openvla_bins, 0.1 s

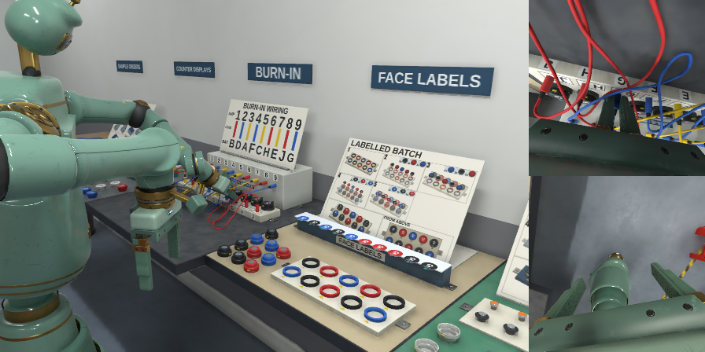R -187 164 780, 0 96 28, -20 27 -94, 110. L -105 75 1484, 54 53 65, -66 -20 72, 10. Base. Camera 528, -1 -96 -28

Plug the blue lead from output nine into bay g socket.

128 128 128 128 128 128 255 128 132 129 128 128 128 0 128 128 128
